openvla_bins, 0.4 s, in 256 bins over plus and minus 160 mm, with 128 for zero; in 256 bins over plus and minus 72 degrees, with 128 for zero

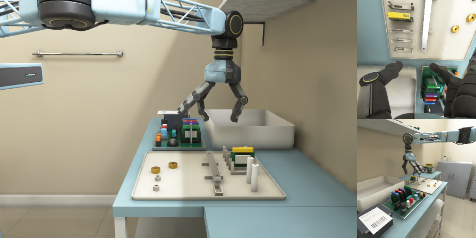R 134 -12 952, -3 98 20, -100 -3 -1, 68, tips 0 -47 175, 30 125 157, 0 44 178, -30 125 156. Camera 321, 0 -98 -20

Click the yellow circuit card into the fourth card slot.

154 150 70 128 128 128 114 128 128 128 128 128 128 128 128 128 128 128 128
